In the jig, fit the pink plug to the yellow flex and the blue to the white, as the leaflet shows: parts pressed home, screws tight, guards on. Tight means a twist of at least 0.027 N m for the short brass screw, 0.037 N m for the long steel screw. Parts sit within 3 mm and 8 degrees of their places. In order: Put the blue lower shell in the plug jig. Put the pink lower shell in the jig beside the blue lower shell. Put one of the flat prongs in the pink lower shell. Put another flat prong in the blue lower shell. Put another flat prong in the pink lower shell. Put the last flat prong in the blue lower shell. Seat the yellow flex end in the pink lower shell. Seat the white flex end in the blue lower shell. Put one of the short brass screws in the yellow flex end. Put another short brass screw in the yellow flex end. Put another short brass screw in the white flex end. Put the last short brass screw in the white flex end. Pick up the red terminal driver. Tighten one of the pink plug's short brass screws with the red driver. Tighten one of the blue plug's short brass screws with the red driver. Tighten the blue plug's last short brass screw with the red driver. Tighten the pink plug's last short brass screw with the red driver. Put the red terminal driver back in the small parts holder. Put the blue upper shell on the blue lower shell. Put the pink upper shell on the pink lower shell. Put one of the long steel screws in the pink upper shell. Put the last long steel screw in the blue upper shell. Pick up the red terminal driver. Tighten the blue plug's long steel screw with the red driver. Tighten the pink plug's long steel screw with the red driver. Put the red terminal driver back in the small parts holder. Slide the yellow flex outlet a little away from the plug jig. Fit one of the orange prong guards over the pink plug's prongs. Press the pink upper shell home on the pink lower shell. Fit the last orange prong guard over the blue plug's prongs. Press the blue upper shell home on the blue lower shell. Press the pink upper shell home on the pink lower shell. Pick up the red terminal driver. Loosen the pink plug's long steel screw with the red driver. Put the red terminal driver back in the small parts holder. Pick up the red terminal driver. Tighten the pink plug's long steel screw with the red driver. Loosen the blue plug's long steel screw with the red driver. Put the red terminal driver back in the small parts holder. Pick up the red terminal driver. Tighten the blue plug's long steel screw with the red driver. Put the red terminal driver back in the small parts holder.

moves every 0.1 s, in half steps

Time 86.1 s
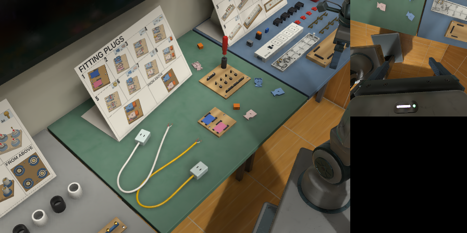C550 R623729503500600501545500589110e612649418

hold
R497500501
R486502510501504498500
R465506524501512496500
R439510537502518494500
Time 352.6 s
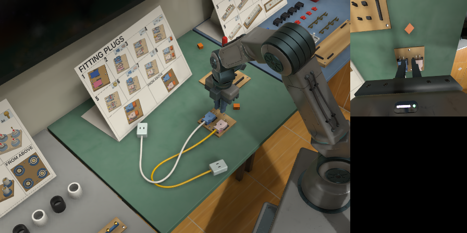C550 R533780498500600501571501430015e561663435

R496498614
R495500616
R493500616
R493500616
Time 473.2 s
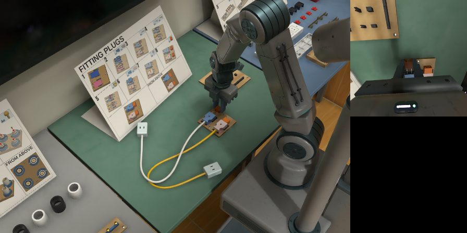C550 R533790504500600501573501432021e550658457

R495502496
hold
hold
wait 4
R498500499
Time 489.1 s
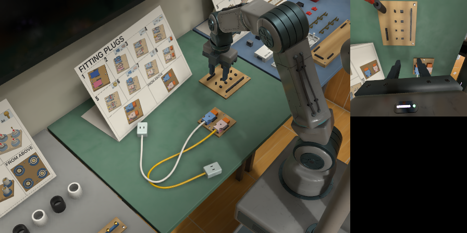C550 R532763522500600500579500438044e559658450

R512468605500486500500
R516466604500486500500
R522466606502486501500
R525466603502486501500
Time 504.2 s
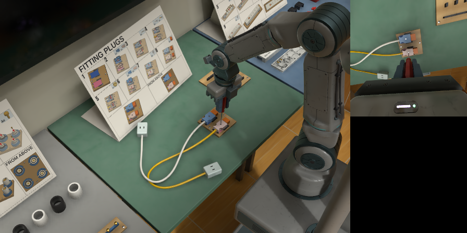C550 R533767484500600500585500553020e579650436

R502498501499626502500
R500498500499626502500
R500500500500628500500
R500500500500626500500
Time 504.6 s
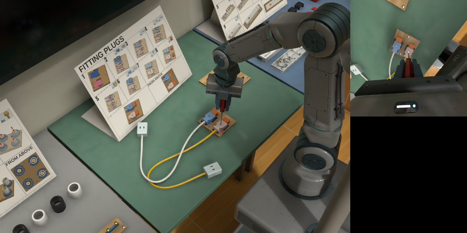C550 R533767484499600500594501466020e580650436

R500502500500626500500
R501502498500618500500e492500493
R500504500500578500500
R498504499
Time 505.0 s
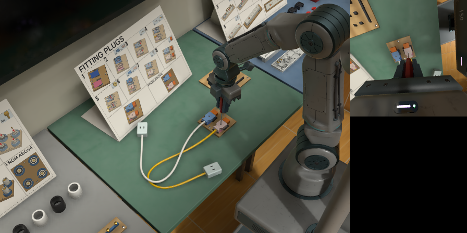C550 R533767484499600500553501415020e578650435

R501504504500506500500
R500502506
R499502502
R501502496502498501500
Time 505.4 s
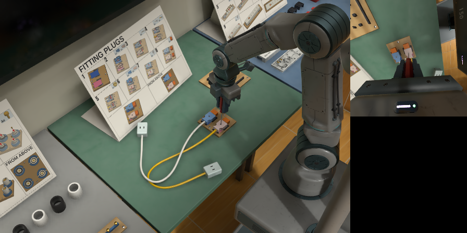C550 R533768484499600500552500415020e577651436

R501502496502490501500
R500502500500482500500
hold
R500502500500494500500
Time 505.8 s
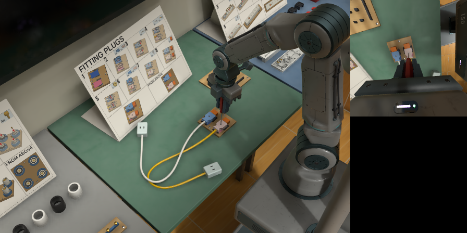C550 R533768484499600500559501419020e578650435

hold
hold
R500502500500450500500
R500502500500400500500
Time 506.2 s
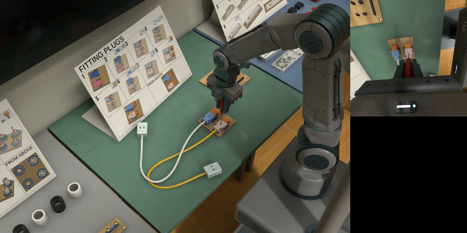C550 R533768484499600501568501427020e578650435

R500502500500376500500
R498502499500374500500
R498502499500372500500
R498502499500372500500
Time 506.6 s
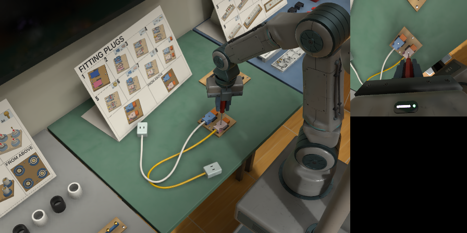C550 R533768484499600500598501517020e578650436

R500502500500372500500
R500502500500372500500
R500502500498372499500
R500502500498372499500
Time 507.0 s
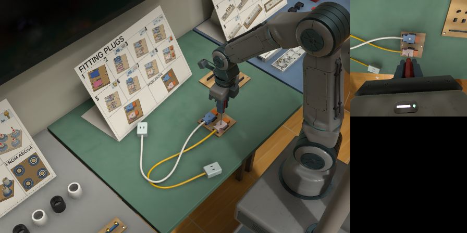C550 R533768484500600500548500588020e579650437

R501502498500372500500
R501502498500372500500
R501502498500372500500
R500502500498384499500
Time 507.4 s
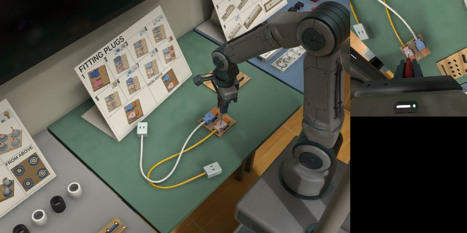C550 R533768484500600501461499592020e579650437

R501498498498432499500
R501494498498494499500
R501492498500558500500
R500494500500602500500
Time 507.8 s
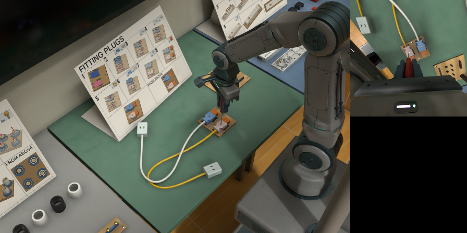C550 R533767484500600500468500595020e580650437

R499498502500622500500
R499500502500626500500
R500500500500626500500
R500500500500626500500
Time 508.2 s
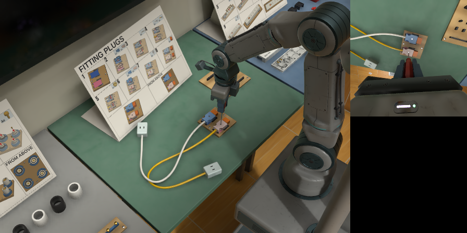C550 R533767484500600500544500590020e580650437

R500500500500626500500
R500500500500626500500
R500500500499626502500
R500500500499626502500
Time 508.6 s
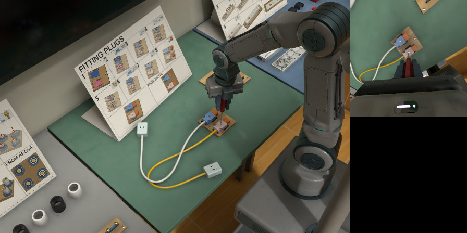C550 R533767484499600500599501511020e579650437

R502498501500626500500
R501498498500626500500
R500500500500626500500
R500504500500618500500
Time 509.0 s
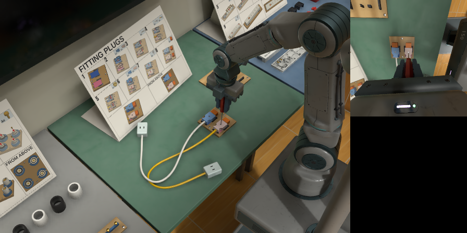C550 R533767484499600500571501430020e580650436

R500504500500578500500
R500504500500532500500
R499502502
R498502506
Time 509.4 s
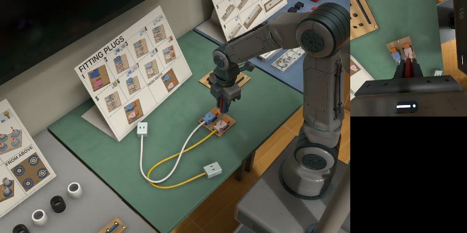C550 R533768484499600500552501415020e579650436

R499502502
R501502496502498501500
R501502498502490501500
R500502500500482500500
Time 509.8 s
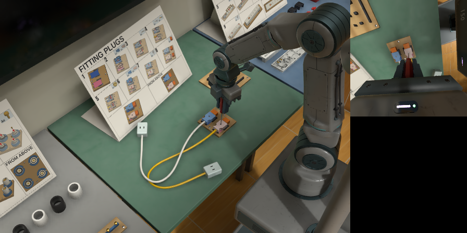C550 R533768484499600501556501417020e579650436

hold
hold
hold
R500502500500450500500
